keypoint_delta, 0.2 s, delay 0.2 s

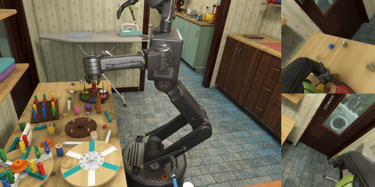R -93 231 1549, 0 100 0, -100 0 6, 96, tips 15 -12 123, 21 106 124, 4 106 125, -13 107 122, -28 104 102. L -276 590 1183, 0 100 1, 97 1 -24, 42, tips 15 -18 124, 24 -75 125, 6 -76 126, -10 -41 63, -22 -40 57. Base. Camera 1437, 3 49 87, 100 -5 0

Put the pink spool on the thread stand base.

R500500500500500500500500500 L493456457498499502506499499t500500500i500500500m500500500r500500503l501500502 B500500500
